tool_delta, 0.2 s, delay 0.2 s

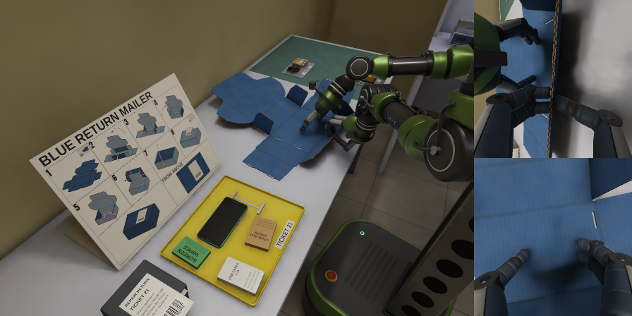R 267 644 930, -27 91 32, 67 -6 74, 72, tips 0 -45 146, 12 44 147, -12 44 147. L 310 626 823, -43 67 61, 52 73 -44, 0, tips 0 7 127, 12 -8 130, -12 -7 129. Base. Camera 667, 1 66 75, 100 -1 0

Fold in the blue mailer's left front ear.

R492499514500500500499t500500500i500500500m500500500 L500501500500500500501t500502500i500498500m500498500 B500500500
